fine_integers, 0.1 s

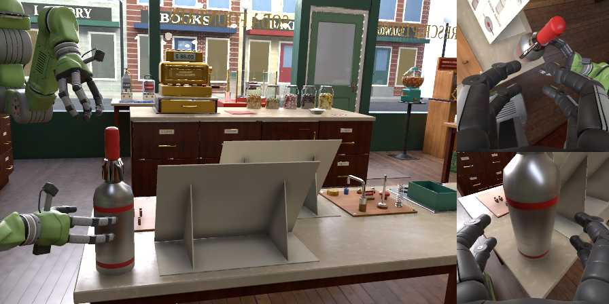R 464 -279 135, 49 84 -25, 86 -50 0, 110, tips 18 -63 146, 18 62 146, -18 63 147, -18 -63 146. L 423 -137 371, 36 -35 -86, -24 -93 28, 31, tips 19 23 147, 18 -23 147, -18 -24 147, -18 23 147. Base. Camera 737 -1151 493, 4 98 -21, 100 -3 3
46374,-27864,13520,-18102,-10411,-14079,10951,1850,-6302,14631,1842,6250,14642,-1842,6285,14656,-1842,-6284,14633,42253,-13674,37110,27430,-2523,5799,3064,1856,2327,14670,1842,-2337,14678,-1842,-2360,14687,-1842,2305,14654,0,0,0

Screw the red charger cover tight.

done
